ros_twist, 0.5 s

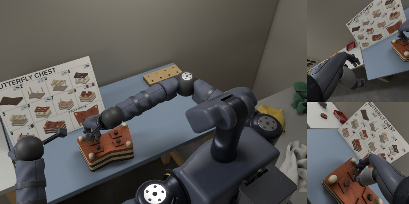R 520 202 108, 5 0 -100, 96 27 5, 9, tips 15 34 124, 25 58 126, 5 58 124, -10 43 56, -22 42 51. L 420 450 252, 0 0 -100, -100 -10 0, 50, tips 15 -14 124, 23 -79 126, 6 -80 125, -10 -41 66, -21 -39 59. Base. Camera -297 500 1147, 57 -42 -71, -58 -81 1

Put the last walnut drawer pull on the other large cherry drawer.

right_twist: {linear: {x: 0.005, y: 0.001, z: 0.029}, angular: {x: 0.00, y: 0.07, z: 0.00}}
right_gripper: {position: 0.026}
right_thumb: {thumb_x: -0.002, thumb_y: -0.032, thumb_z: 0.005}
right_index: {index_x: 0.002, index_y: 0.031, index_z: 0.004}
right_middle: {middle_x: 0.000, middle_y: 0.024, middle_z: 0.003}
right_ring: {ring_x: 0.000, ring_y: -0.001, ring_z: 0.004}
right_little: {little_x: 0.000, little_y: 0.000, little_z: 0.000}
left_twist: {linear: {x: 0.000, y: 0.000, z: 0.000}, angular: {x: 0.00, y: 0.00, z: 0.00}}
left_gripper: {position: 0.050}
left_thumb: {thumb_x: 0.000, thumb_y: 0.000, thumb_z: 0.000}
left_index: {index_x: 0.000, index_y: 0.000, index_z: 0.000}
left_middle: {middle_x: 0.000, middle_y: 0.000, middle_z: 0.000}
left_ring: {ring_x: 0.000, ring_y: 0.000, ring_z: 0.000}
left_little: {little_x: 0.000, little_y: 0.000, little_z: 0.000}
cmd_vel: {linear: {x: 0.000, y: 0.000}, angular: {z: 0.000}}
